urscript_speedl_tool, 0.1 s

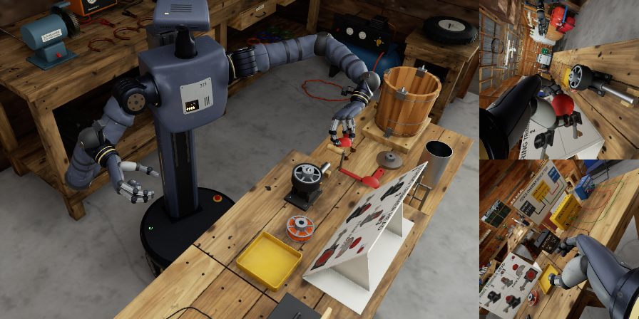R -217 835 810, 97 25 -5, -10 18 -98, 48, tips 15 17 124, 24 80 125, 6 80 125, -10 40 65, -21 39 59. L 379 919 1112, 7 82 -57, 89 21 41, 44, tips 15 -16 124, 24 -75 125, 6 -75 125, -10 -43 56, -22 -42 51. Base. Camera 1971, 2 67 74, 100 -3 0

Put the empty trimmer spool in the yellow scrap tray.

speedl(in_tool([0.018, -0.069, 0.256, 0.18, -0.42, -0.14]), a=5) # right
rq_move(111) # right
set_thumb([0.000, 0.000, 0.000]) # right
set_index([0.000, 0.000, 0.000]) # right
set_middle([0.000, 0.000, 0.000]) # right
set_ring([0.000, 0.000, 0.000]) # right
set_little([0.000, 0.000, 0.000]) # right
speedl(in_tool([0.000, 0.000, 0.000, 0.00, 0.00, 0.00]), a=5) # left
rq_move(177) # left
set_thumb([0.000, 0.000, 0.000]) # left
set_index([0.000, 0.000, 0.000]) # left
set_middle([0.000, 0.000, 0.000]) # left
set_ring([0.000, 0.000, 0.000]) # left
set_little([0.000, 0.000, 0.000]) # left
set_base([0.000, 0.000, 0.00])
